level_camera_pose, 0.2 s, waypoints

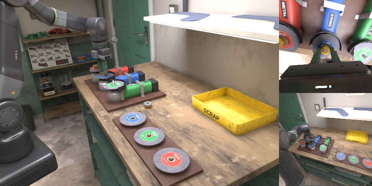R -208 353 1063, 0 100 0, 68 0 -74, 31. Base. Camera 474, -3 42 91, 100 7 0
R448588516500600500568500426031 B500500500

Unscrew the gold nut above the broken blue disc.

R448588516500600500567500426041
